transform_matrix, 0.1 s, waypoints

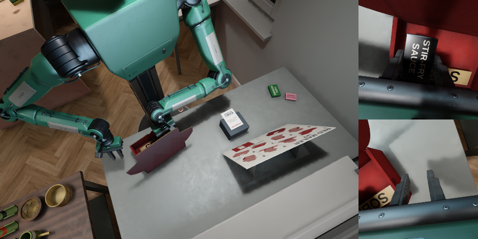R 254 -361 147, 32 -14 -94, -42 -91 -1, 31. L 311 -91 117, 26 0 -97, 0 -100 0, 50. Base. Camera 695 -182 1049, -41 19 -89, 58 81 -10
right matrix: 0.850 -0.421 0.317 0.254 -0.397 -0.907 -0.141 -0.361 0.347 -0.006 -0.938 0.147; gripper: 0.031
left matrix: 0.965 -0.001 0.260 0.311 0.000 -1.000 -0.002 -0.091 0.260 0.001 -0.965 0.117; gripper: 0.050
base: 0.000 0.000 0.000

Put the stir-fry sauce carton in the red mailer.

right matrix: 0.851 -0.420 0.316 0.254 -0.394 -0.908 -0.144 -0.361 0.347 -0.002 -0.938 0.147; gripper: 0.030
left matrix: 0.965 0.000 0.260 0.320 0.001 -1.000 -0.001 -0.095 0.260 0.001 -0.965 0.077; gripper: 0.049
base: 0.001 0.000 0.000
